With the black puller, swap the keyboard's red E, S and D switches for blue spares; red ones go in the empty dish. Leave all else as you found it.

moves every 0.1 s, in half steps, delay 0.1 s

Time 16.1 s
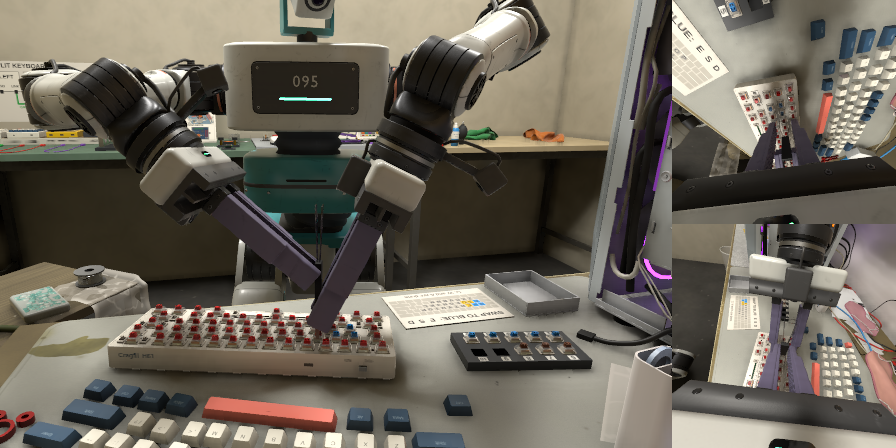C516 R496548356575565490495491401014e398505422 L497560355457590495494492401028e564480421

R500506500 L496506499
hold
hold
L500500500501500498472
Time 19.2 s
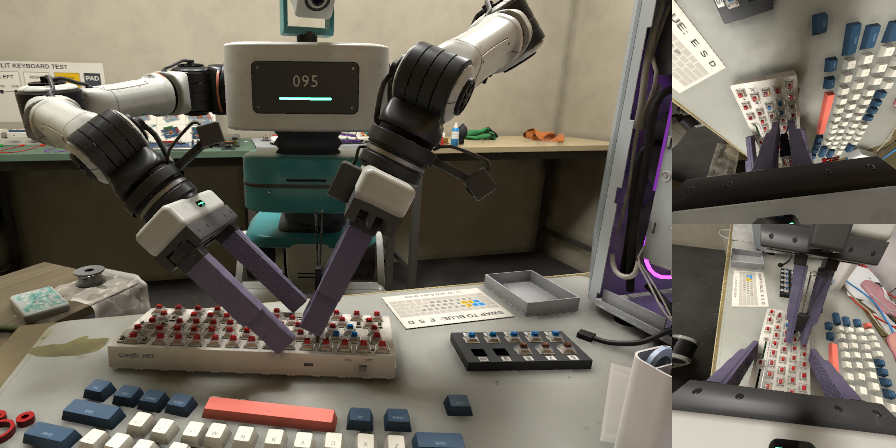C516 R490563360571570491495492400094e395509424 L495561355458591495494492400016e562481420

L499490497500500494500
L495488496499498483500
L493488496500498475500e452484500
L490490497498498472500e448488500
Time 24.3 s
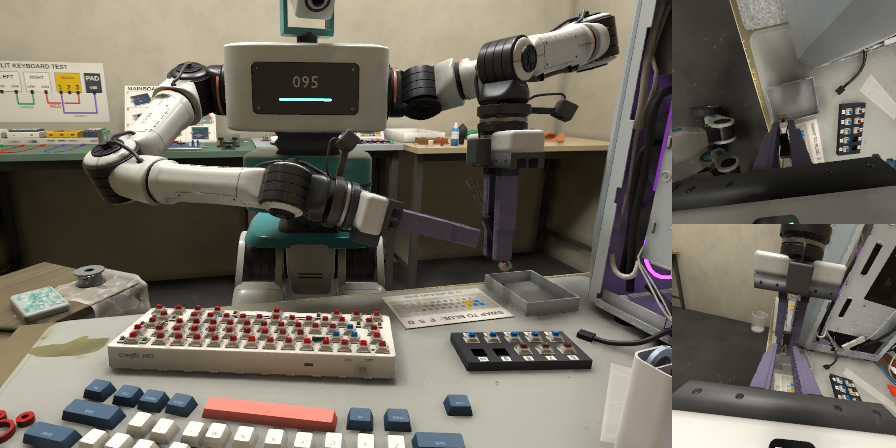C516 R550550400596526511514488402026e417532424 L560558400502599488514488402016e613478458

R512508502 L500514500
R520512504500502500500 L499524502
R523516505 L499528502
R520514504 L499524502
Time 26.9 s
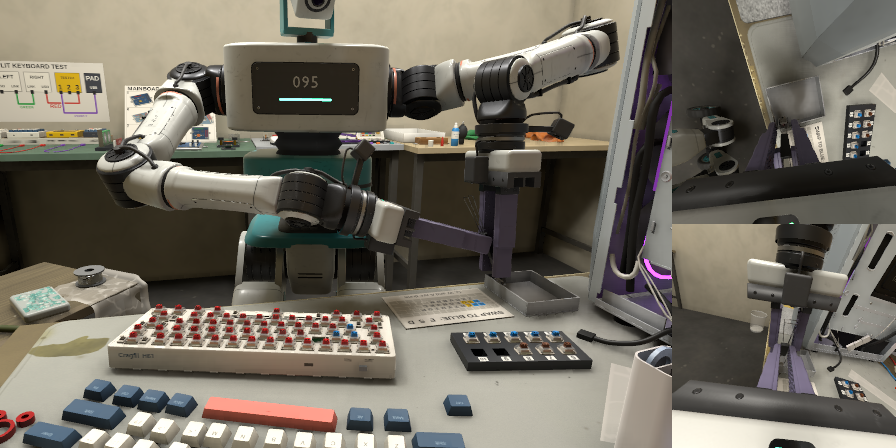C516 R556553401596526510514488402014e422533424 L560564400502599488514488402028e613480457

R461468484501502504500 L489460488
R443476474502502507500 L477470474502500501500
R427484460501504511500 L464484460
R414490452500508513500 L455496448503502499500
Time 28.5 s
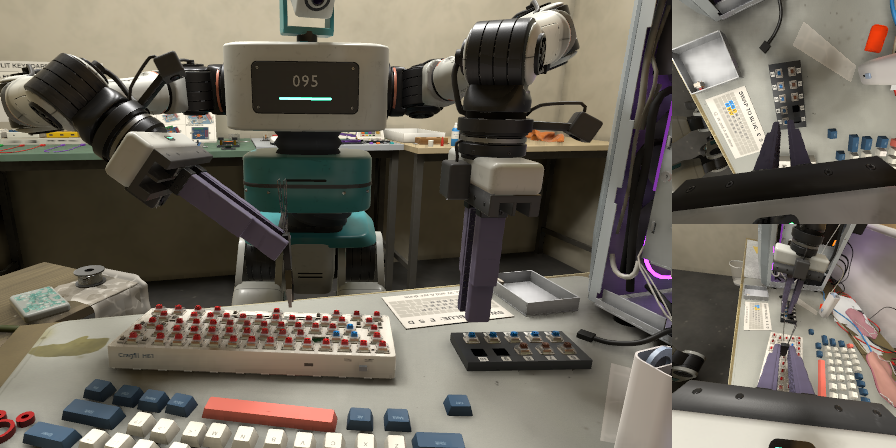C516 R485542362579560492496492400014e387505428 L540561361500600501505501400014e577482425

R474498483500504506500 L501510498
R490500493
hold
hold
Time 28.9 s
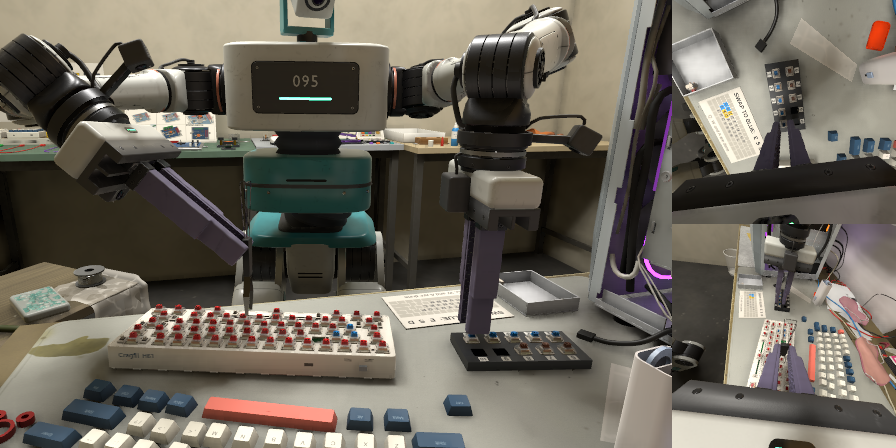C516 R478542358576564490494492401014e386504428 L540564360500600500504500400014e577483424

hold
L500502500
L500506500
L500510500
L500510500
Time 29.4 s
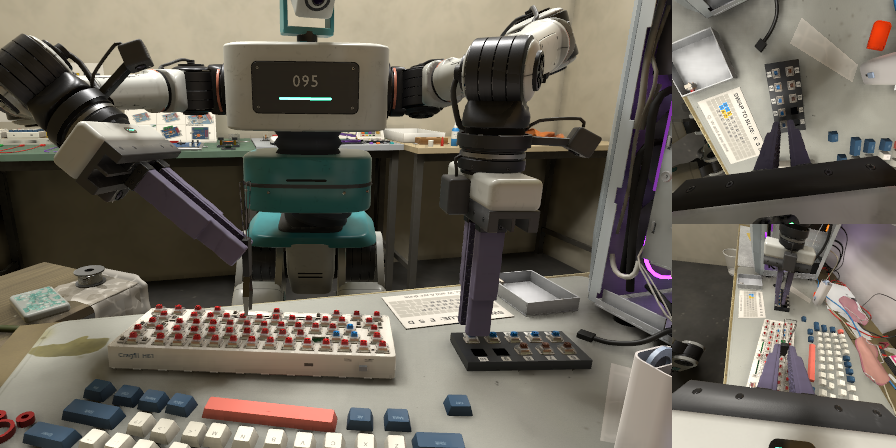C516 R478542358576564490494492401014e386504428 L540565360500600500504500400014e577483424

L500508500
hold
L500502500
L500500500500500500486
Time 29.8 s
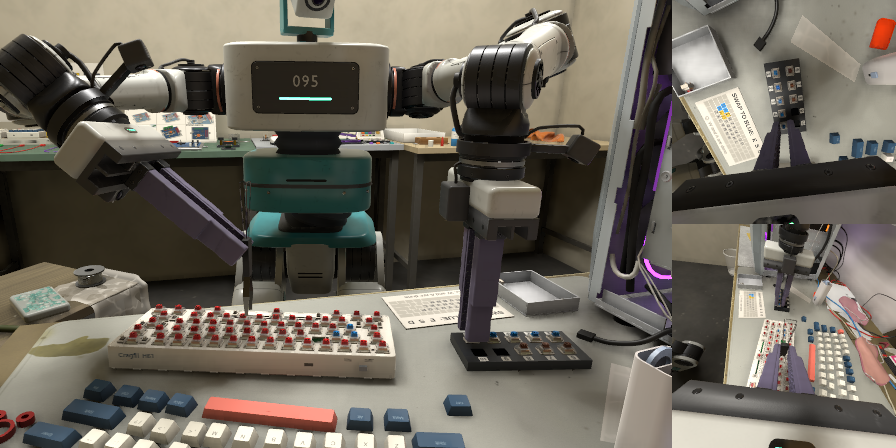C516 R478542358576564490494492401014e386504428 L540566360500600500504500400014e577484424

hold
hold
hold
hold
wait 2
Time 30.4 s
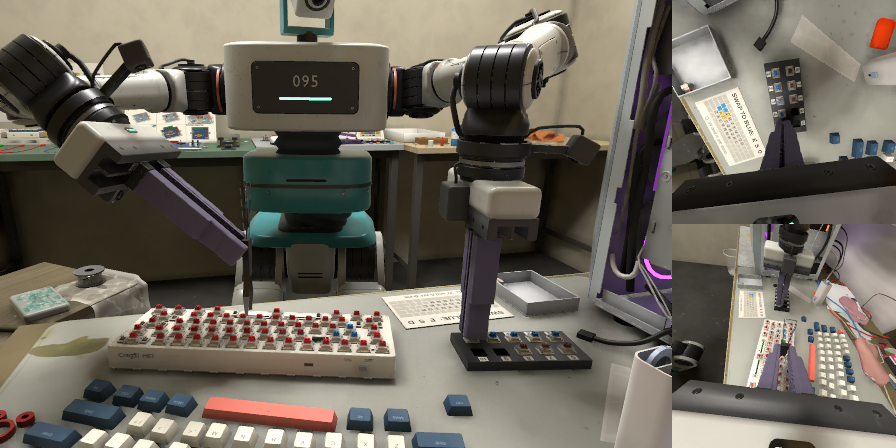C516 R478542358576564490494492401014e386504428 L540566360500600500504500400003e577484424

L500496500
L500492500
L500488500
L500488500
L500492500
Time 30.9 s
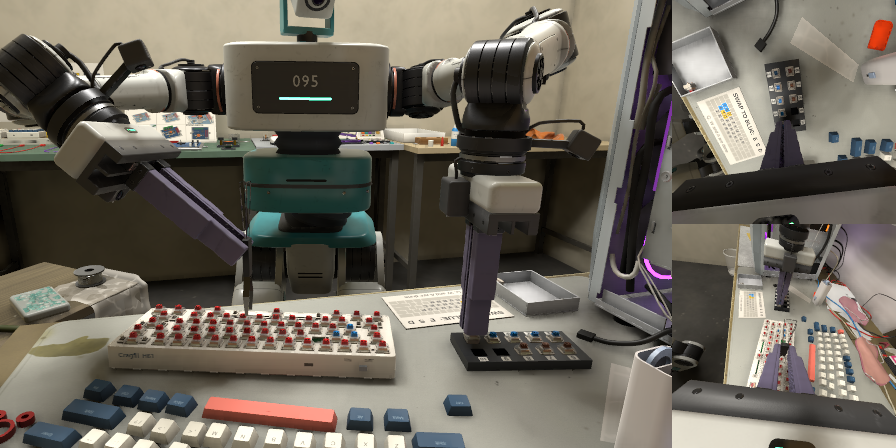C516 R478542358576564490494492401014e386504428 L540565360500600500504500400003e577483424

hold
hold
L500490500
L496480501
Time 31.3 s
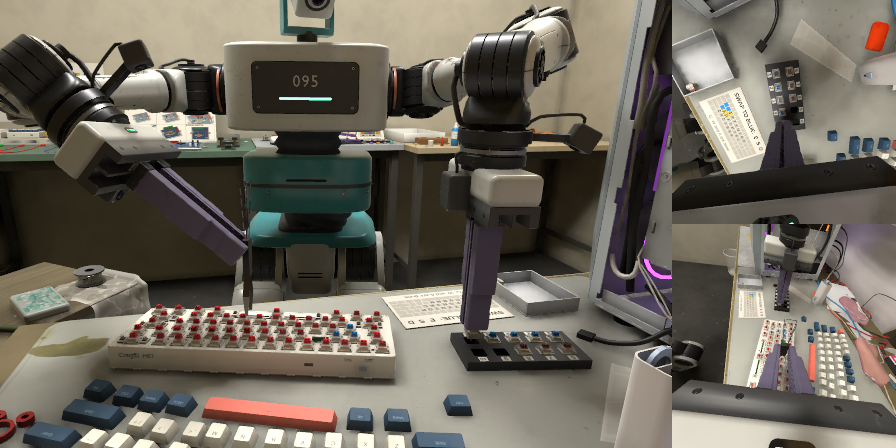C516 R478542358576564490494492401014e386504428 L540564360500600500504500400003e577483424

L480474498
L459472496498502499500
L433480492496506499500
L413490491496506499500
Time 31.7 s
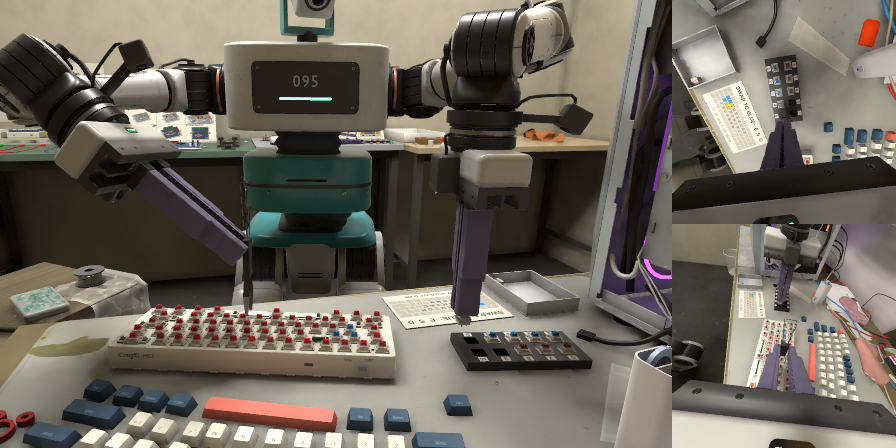C516 R478542358576564490494492401014e386504428 L535558359500600499504499400003e574481424

L402496490496506501500
L402496490494508500500
L405496489494506500500
L407498490494506500500
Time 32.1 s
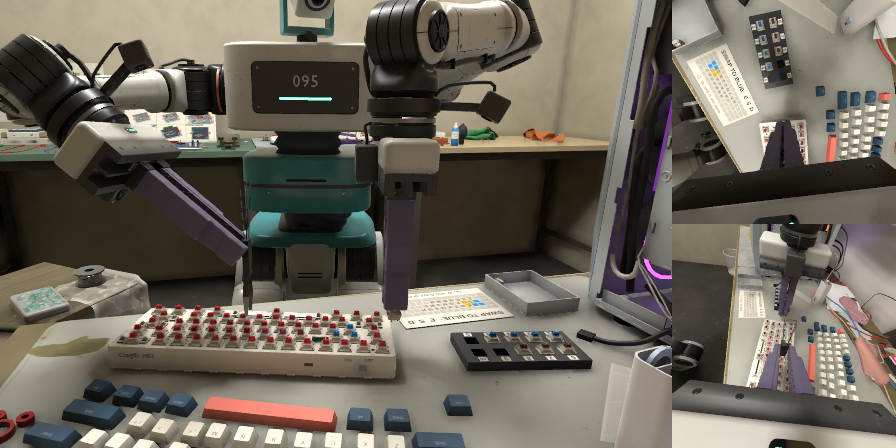C516 R478542358576564490494492401014e386504428 L515557357500600496498496400003e560481420

L425504491496506501500
L450508493496504501500
L475510494
L492510498
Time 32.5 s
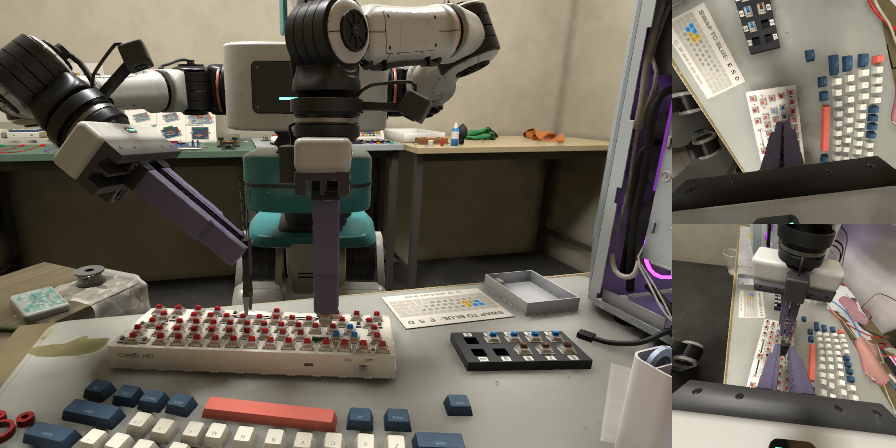C516 R478542358576564490494492401014e386504428 L498557356500600493494493400003e546483418

hold
L502502501
hold
hold
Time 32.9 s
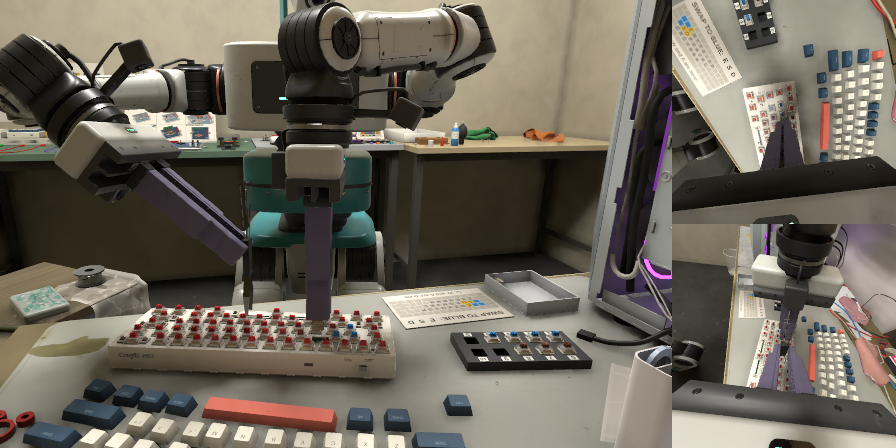C516 R478542358576564490494492401014e386504428 L497558355500600492494492400003e545484418

L501506498
L501512498
L500516500
L500514500
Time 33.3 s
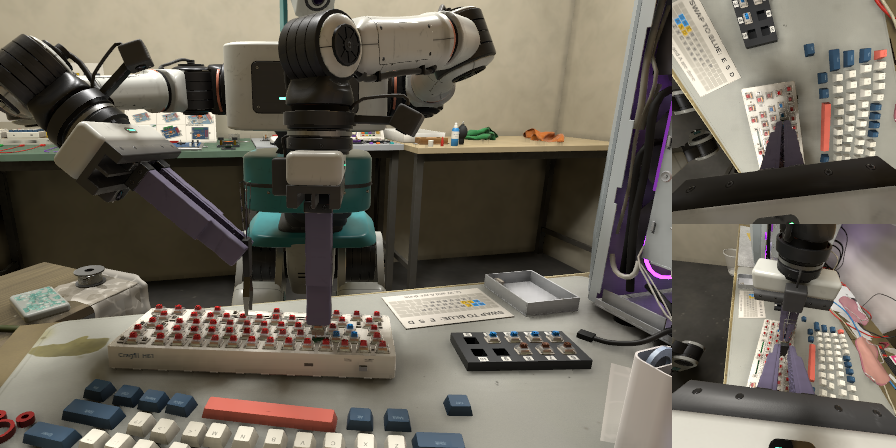C516 R478542358576564490494492401014e386504428 L497560355500600492494492400003e545485418

L501512498
L499512497
L498510499
L500508500
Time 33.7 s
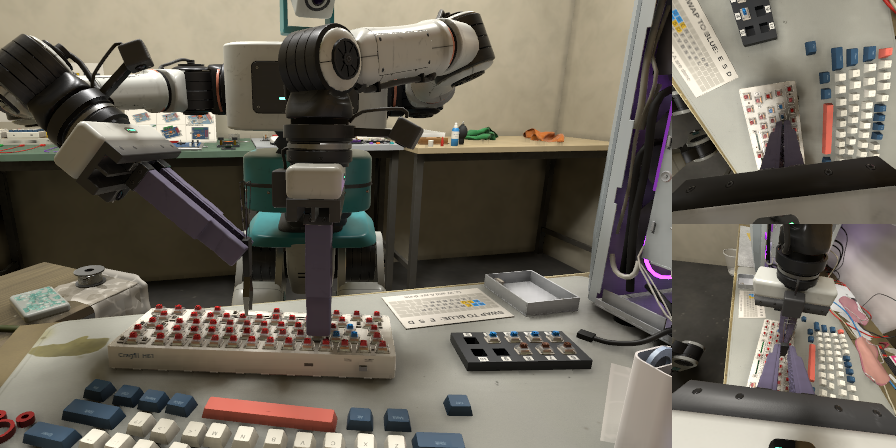C516 R478542358576564490494492401014e386504428 L497563355500600492494492400003e545486418

hold
hold
L499506502
L501512503
L501518504
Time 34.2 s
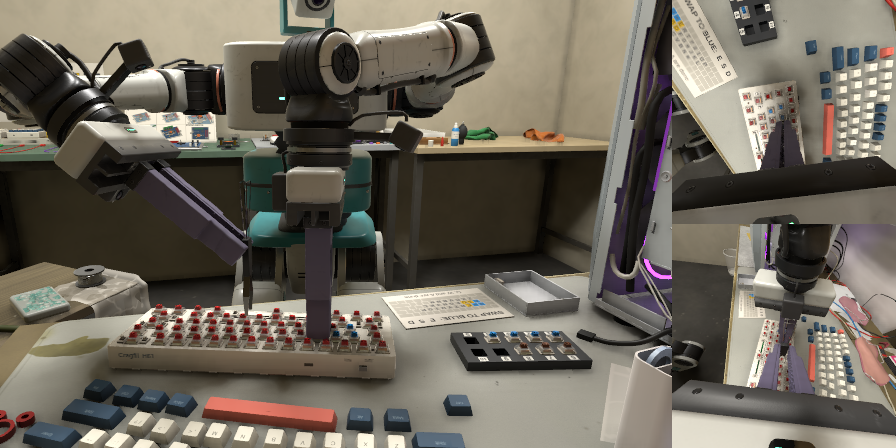C516 R478542358576564490494492401014e386504428 L497564355500600492494492400003e545486418

L500524506502500501500
hold
hold
L501518504
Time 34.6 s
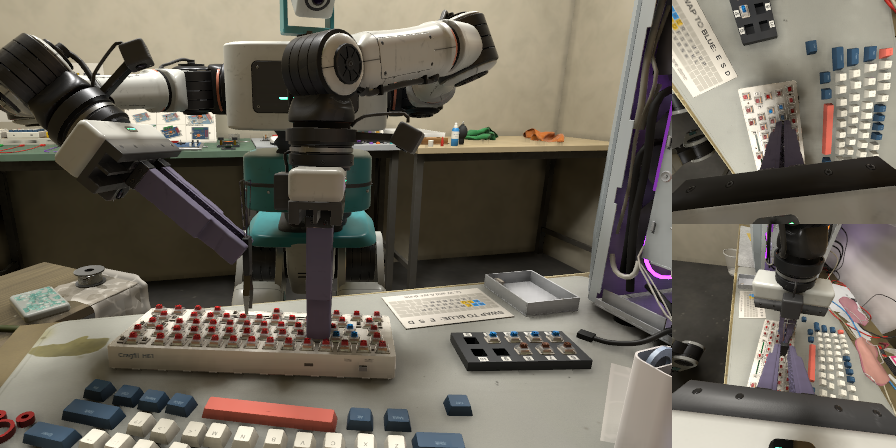C516 R478542358576564490494491401014e386504428 L497564355499600491495491401003e546486418

L501512503
L499504502
L500498500
L500496500
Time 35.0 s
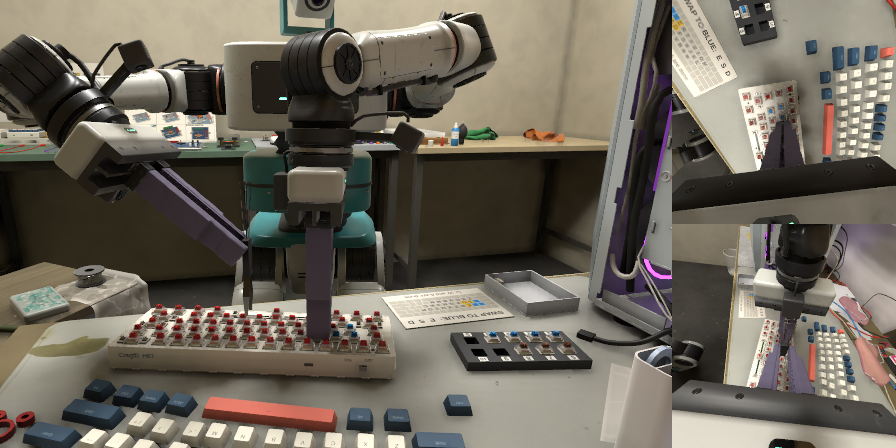C516 R478542358576564490494492401014e386504428 L497564355499600492495492400003e545487418

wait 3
L500500500500500500510
L500500500500500500506
hold
hold
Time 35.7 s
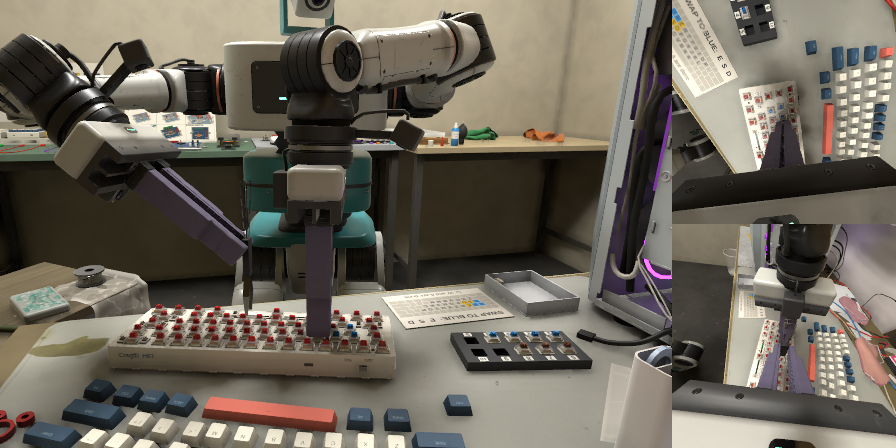C516 R478542358576564490494492401014e386504428 L497563355499600492494492400003e545486418

hold
hold
L500498500
L500492500
R506500502 L502486501499500502500
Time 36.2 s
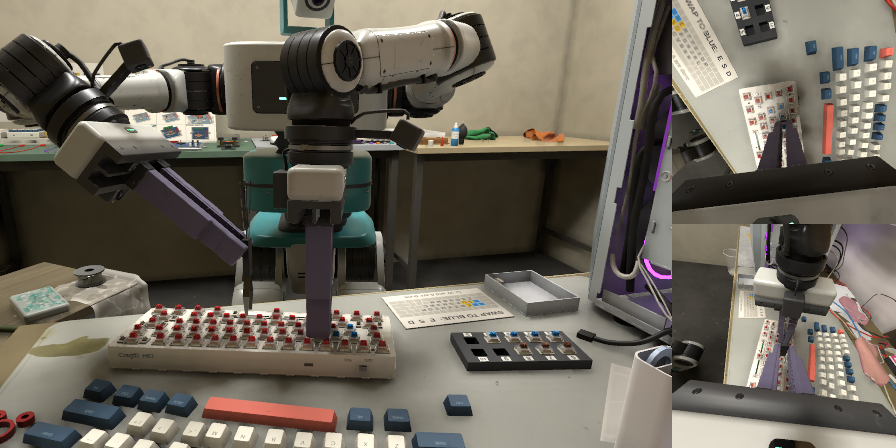C516 R478542358576564490494492401014e386504428 L497563355499600492494492400007e545486418

R514502502 L507480504500500508500
R530502505 L514482509501502517521
R546502506 L522488511502502528500
R555504507 L526492512504502535500
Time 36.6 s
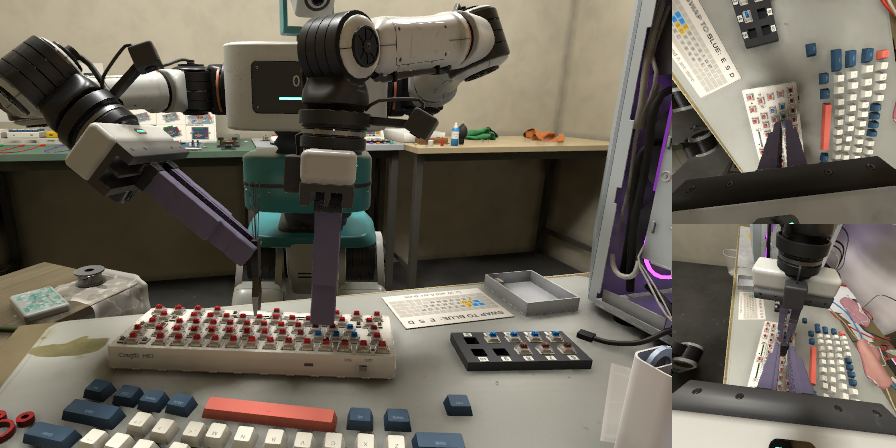C516 R481542359576564490494492400014e387504427 L499559356493599492494492400007e552484418

R558504508 L527494513503504537500
R558504508 L524494512502504534500
R555506507500498500500 L522498511501502530500
R541510504 L515502507502502521500
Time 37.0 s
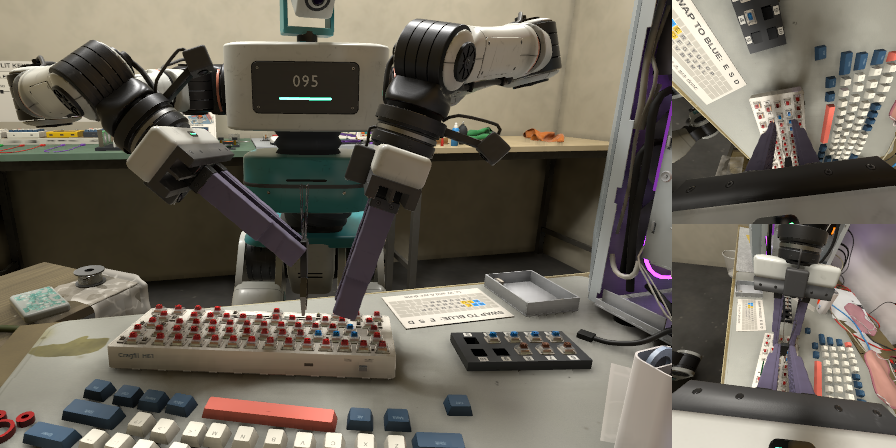C516 R494543360576564490494492401014e394503424 L505558359467594494494492400028e573488422

R523514501 L508506502
R508514500 L502506501501500503500
R502510501
R500506500
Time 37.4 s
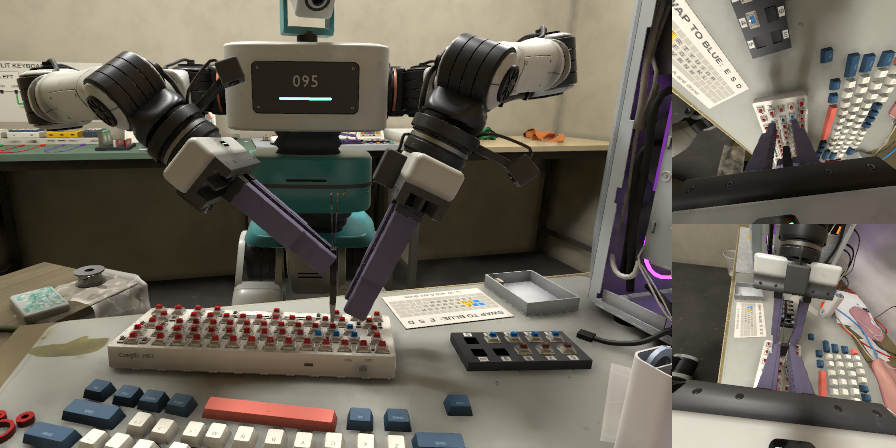C516 R500546361576564491495492400014e398505422 L507558359458590495494492400028e579491424

hold
hold
hold
R500502500 L494502500
R500504500 L485502500
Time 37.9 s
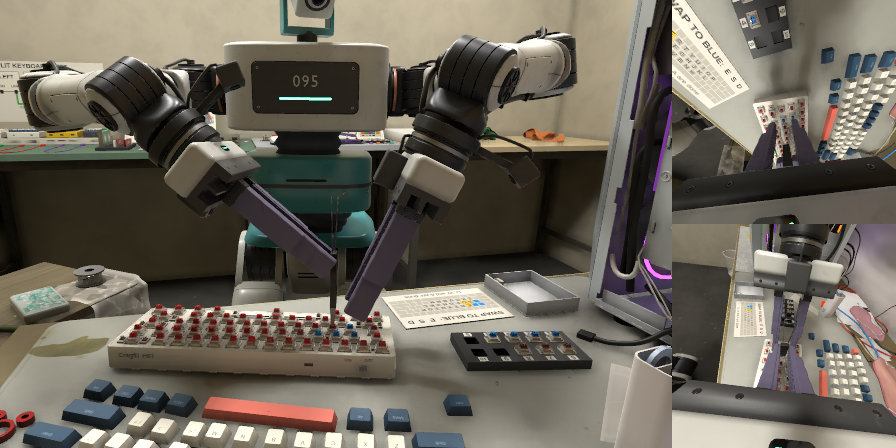C516 R500547361576564491495492400014e398505422 L507559360458590495495492400028e579491424

R501506498 L477506501
R501508498 L472508502
R500510500 L474508502
R500510500 L479508500
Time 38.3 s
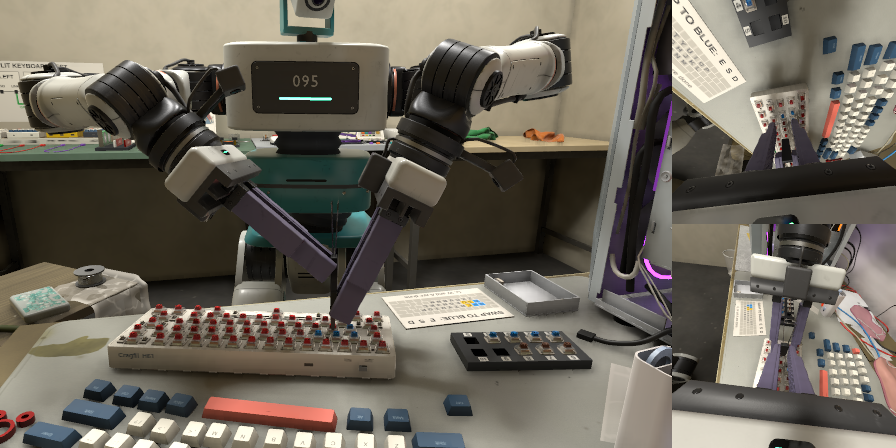C516 R500548361576564491495492400014e398506422 L502560360458590495494492400028e576491422

R500506500 L490508499499500502500
R500504500 L498506499
L500502500
hold
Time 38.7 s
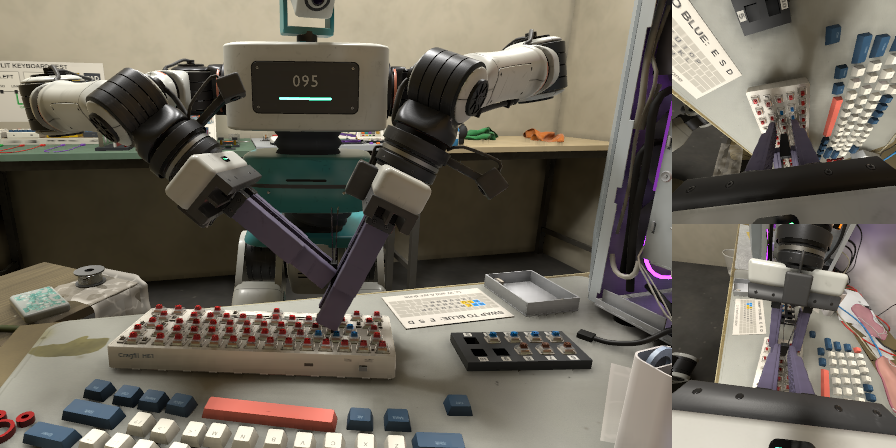C516 R500549361576564491495492400014e398507422 L499561360457590495495492400028e575492422

L500502500500500500472
hold
L500500500
hold
hold
